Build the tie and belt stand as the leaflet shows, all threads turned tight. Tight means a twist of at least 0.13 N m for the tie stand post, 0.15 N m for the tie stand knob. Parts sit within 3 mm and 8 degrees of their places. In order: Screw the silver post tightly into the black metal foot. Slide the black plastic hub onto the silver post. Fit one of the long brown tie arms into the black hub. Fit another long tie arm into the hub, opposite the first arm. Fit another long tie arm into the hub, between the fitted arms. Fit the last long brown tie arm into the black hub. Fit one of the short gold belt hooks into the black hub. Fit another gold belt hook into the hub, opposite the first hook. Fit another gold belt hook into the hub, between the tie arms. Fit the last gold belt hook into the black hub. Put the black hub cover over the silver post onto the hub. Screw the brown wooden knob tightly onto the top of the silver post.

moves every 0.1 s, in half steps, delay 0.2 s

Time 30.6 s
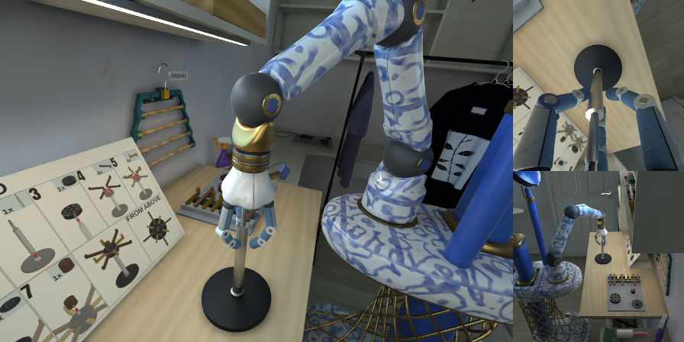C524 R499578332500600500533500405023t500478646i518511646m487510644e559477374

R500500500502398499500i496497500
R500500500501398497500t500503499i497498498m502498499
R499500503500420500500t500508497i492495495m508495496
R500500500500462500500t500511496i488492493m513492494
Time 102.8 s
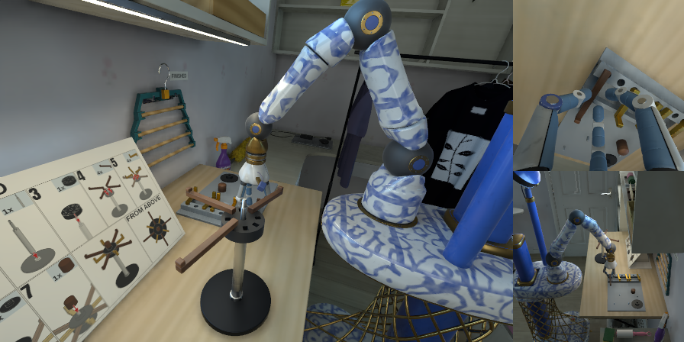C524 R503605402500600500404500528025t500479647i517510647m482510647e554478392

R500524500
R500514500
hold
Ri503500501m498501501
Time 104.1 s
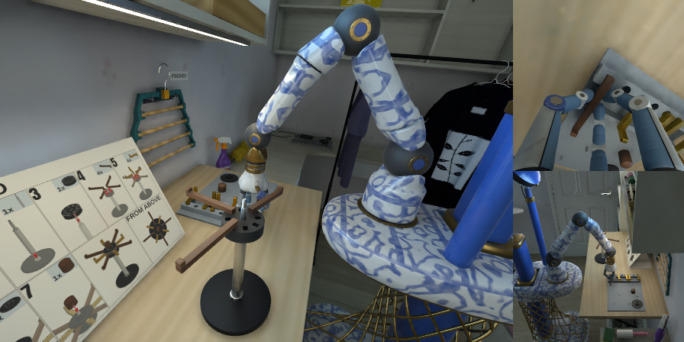C524 R503611402500600500404500528012t500483647i511508645m490508645e550481392

R500464500i497495498m502495498
R500458500i497494498m502494498
R500462500
R500468500t500511495i497493497m503493498
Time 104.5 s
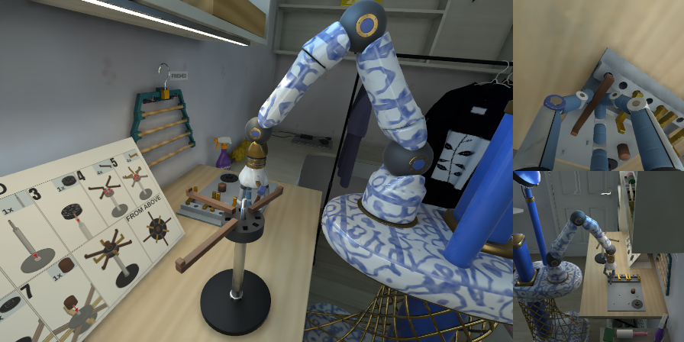C524 R503606402500600500404500528008t500484647i507507644m493507643e553479392

R500482500t500512494i495492496m505492496
R502494499t500513494i492493494m508493494
Ri491492494m509492494
Rt500514493m508493494
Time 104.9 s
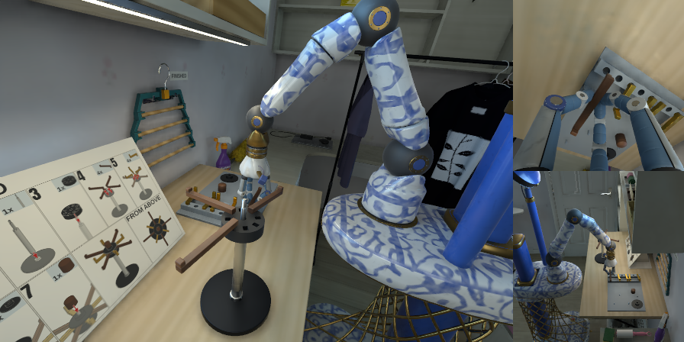C524 R503599402500600500404500528007t500483647i507506644m493506644e557476392

R500496500t500513493
R500480496500504504500
R502462489498508507500
R507446474499518513500
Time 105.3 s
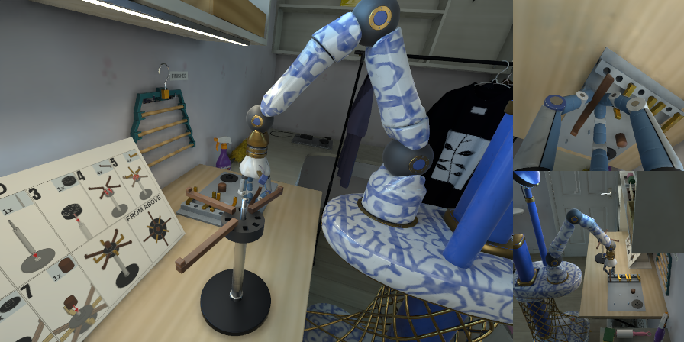C524 R503599402500600500404500528006t500484647i506506643m494506643e558476392

R509432460495528521500
R514418446491538527500
R518406434488548530500
R521406424480556527500
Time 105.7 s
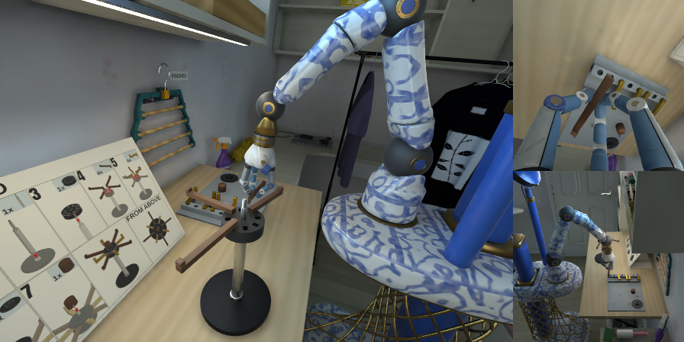C524 R504587396489599499409491541006t500484646i506506643m494506643e571469390

R525412418474560521500
R529422412469566509500
R531430405466572500500
R530436399463574492500
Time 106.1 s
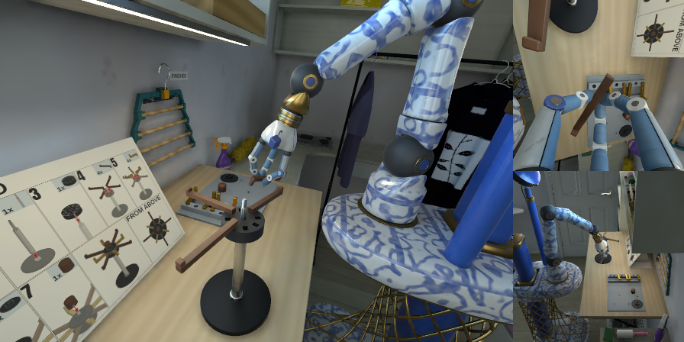C524 R508567380468594494437483575006t500484646i506506643m494506643e598464390

R531444394463576486500
R520454388466578477500
R505466383468574467500
R484486384476566460500
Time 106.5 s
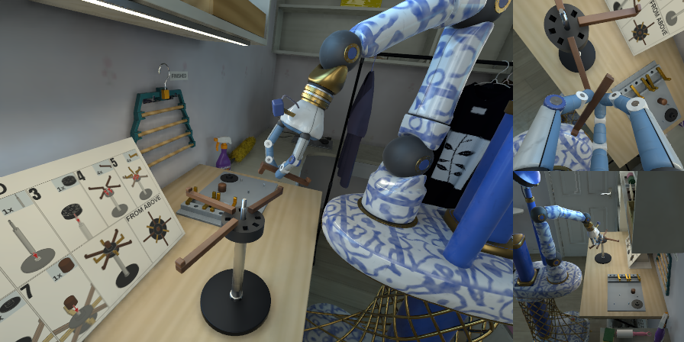C524 R516552358466594489488508599006t500484646i506506643m494506643e609464391

R469502390485558454500
R467520412492544460500
R474534437495530470500
R488540468496514484500
